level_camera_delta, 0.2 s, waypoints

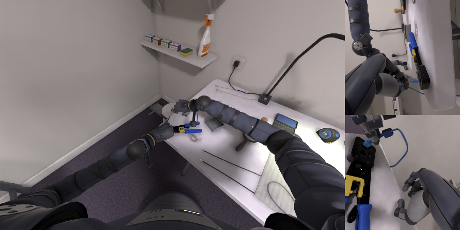R 48 546 475, 4 93 37, -95 -8 31, 10, tips 17 29 107, 18 64 107, 6 43 74, -10 40 66, -21 39 60. L -28 523 358, 5 50 87, -98 21 -6, 0, tips 15 -40 124, 17 -52 126, 6 -45 62, -10 -43 56, -22 -42 51. Base. Head 2 50. Camera 1323, 0 76 65, 100 0 0

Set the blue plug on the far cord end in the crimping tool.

R500500500500500500499t500500500i501500500m500500500r500500500l500500499 L501502501500504504501t502489496i501511496m500500501r500501500l500500500 B500500500
